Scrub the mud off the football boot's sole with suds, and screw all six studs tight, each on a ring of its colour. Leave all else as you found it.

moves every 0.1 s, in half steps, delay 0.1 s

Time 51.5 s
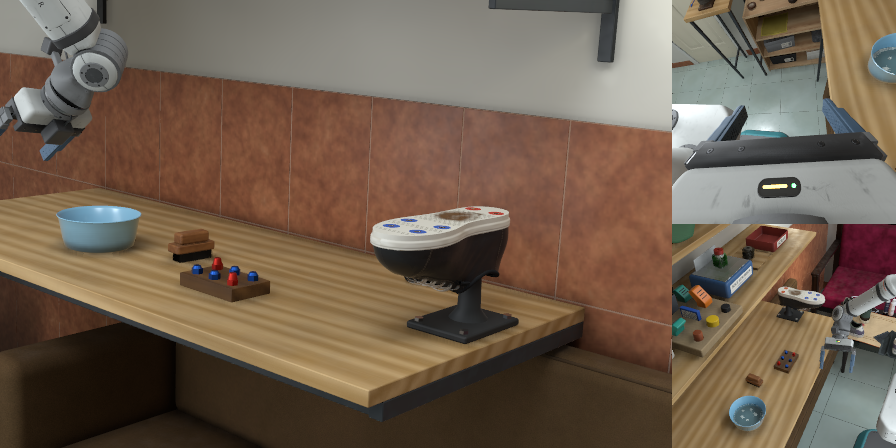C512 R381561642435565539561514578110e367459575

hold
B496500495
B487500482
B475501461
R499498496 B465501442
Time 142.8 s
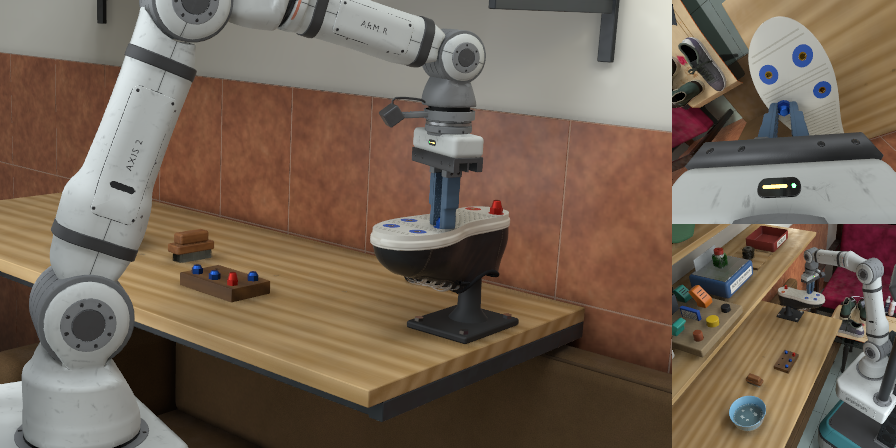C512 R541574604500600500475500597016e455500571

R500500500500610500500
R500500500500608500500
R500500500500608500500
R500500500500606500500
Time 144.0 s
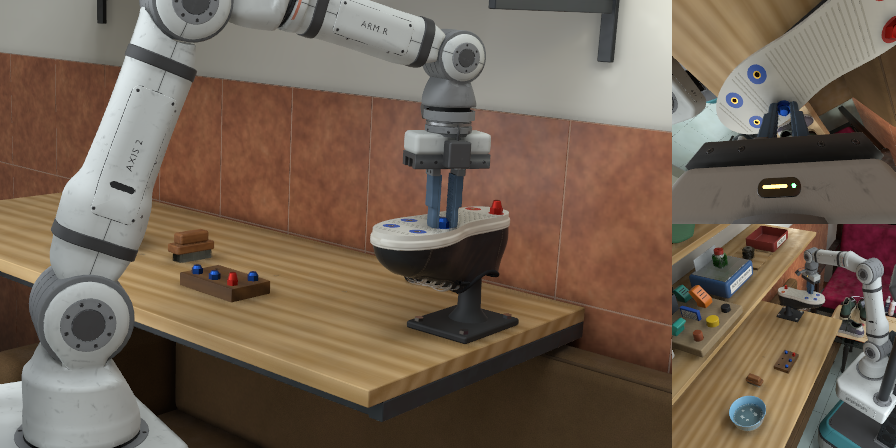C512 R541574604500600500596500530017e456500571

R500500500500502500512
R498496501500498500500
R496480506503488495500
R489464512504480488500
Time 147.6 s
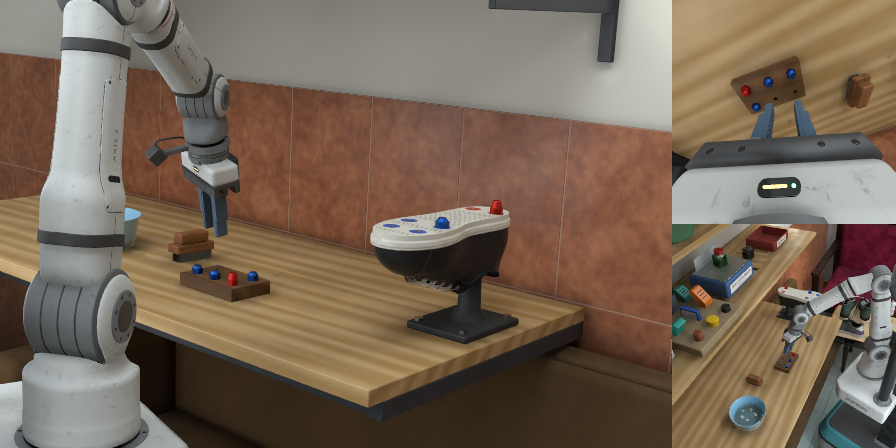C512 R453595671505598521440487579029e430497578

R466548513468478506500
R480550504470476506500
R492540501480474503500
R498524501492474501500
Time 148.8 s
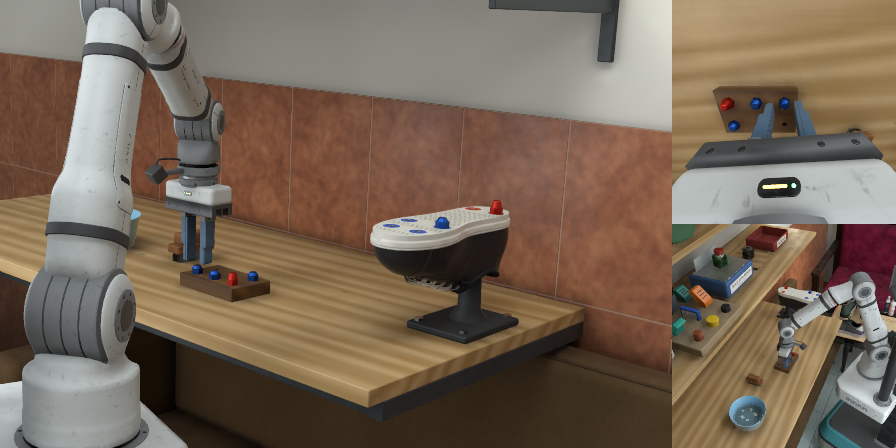C512 R448610673500600500422500563029e433502595

R501516502
R500508500
hold
hold
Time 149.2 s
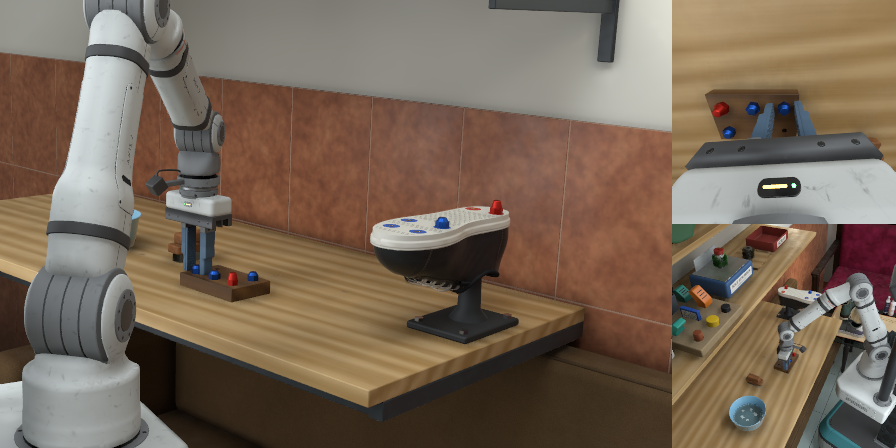C512 R448612673500600500422500563029e433502597

R500500500500500500471
hold
hold
hold
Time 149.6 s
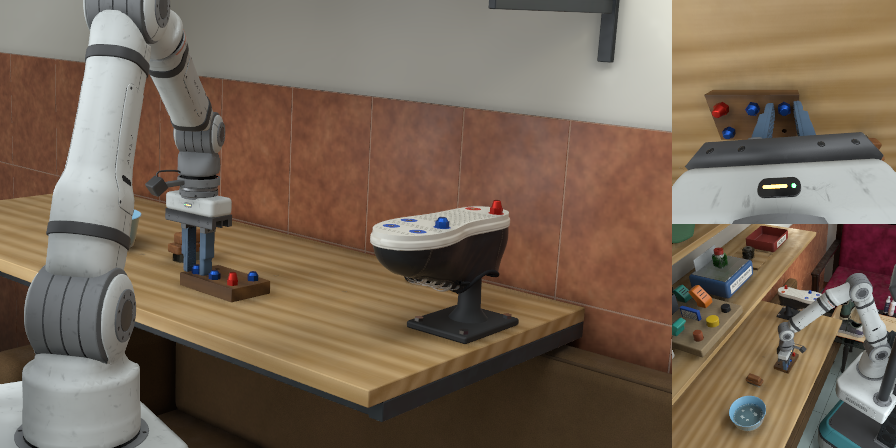C512 R448612673500600500422500563018e433502597

hold
hold
hold
hold
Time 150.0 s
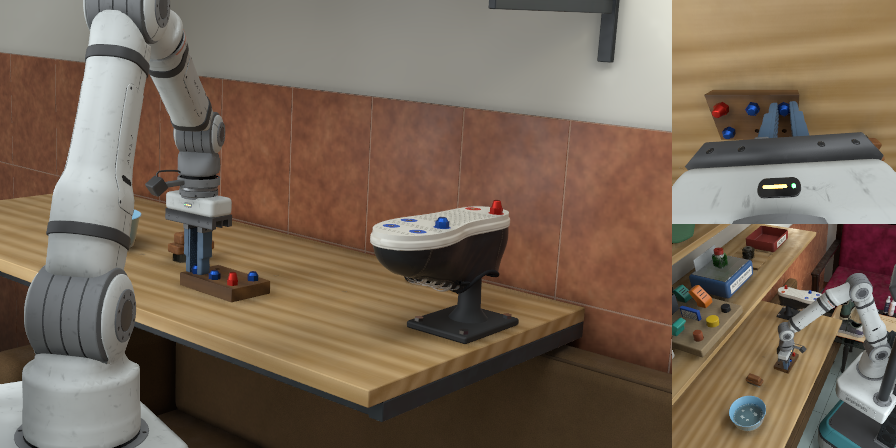C512 R448612673500600500422500563016e433502597

R501472502512492498500
R503444503523486494500
R509424497529482492500
R522422491530482490500
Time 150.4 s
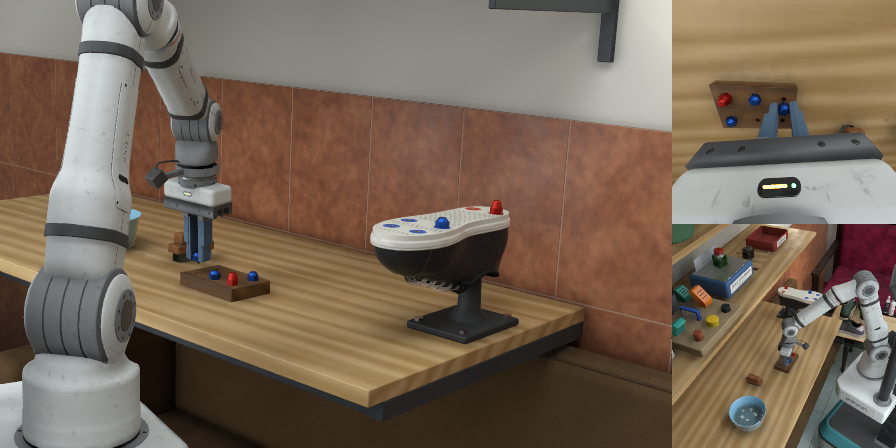C512 R449603673503599513417495556016e431499586

R546432472531484485500
R565444453530484484500
R574456444527484479500
R578460443525486475500
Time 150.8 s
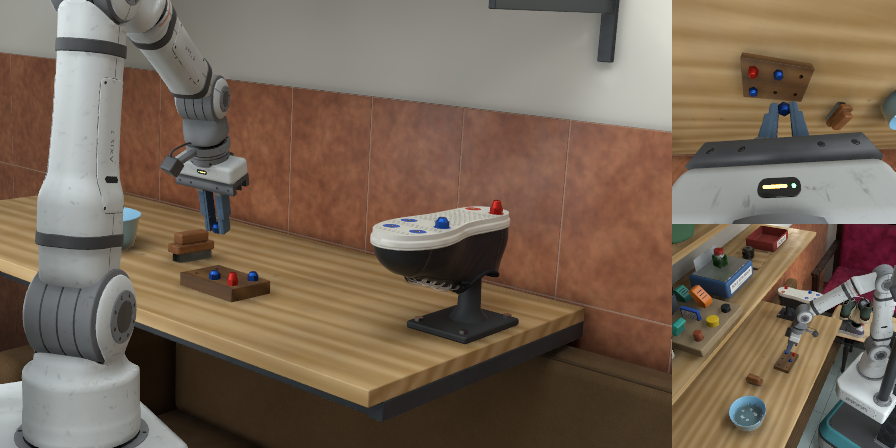C512 R461590665512593535410495544016e428495565

R577460441522486472500
R578460438517486469500
R578462438508484466500
R578462436499482465500
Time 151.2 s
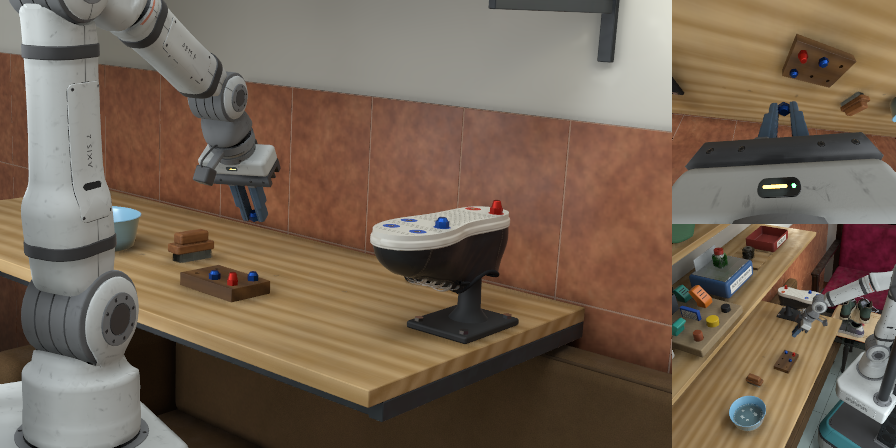C512 R477582651526583549406510533016e420496549

R577464434489482468500
R578464432482482470500
R578464432477480474500
R577466432472480480500
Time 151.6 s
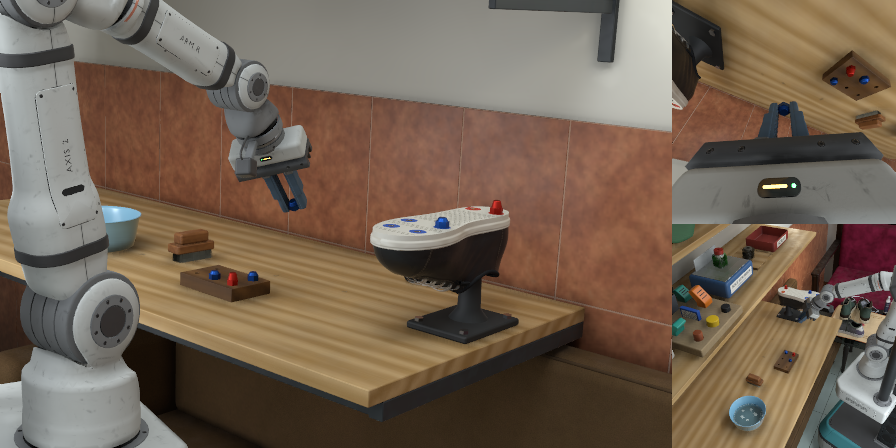C512 R493574637537582544407533517016e414497545

R575468429467482490500
R575474427461486498500
R575480427462488506500
R575486427463488515500
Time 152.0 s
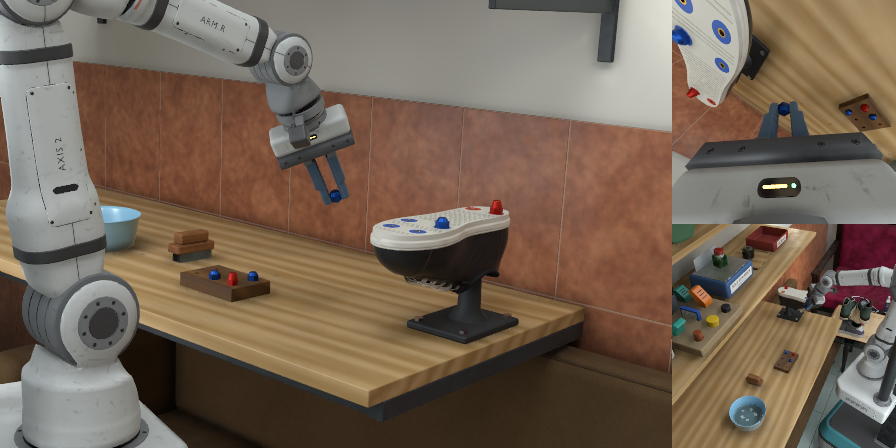C512 R508569622535589528407537497016e415496551

R574492425466488518500
R574496425469486521500
R572498424472484524500
R571502428475484527500
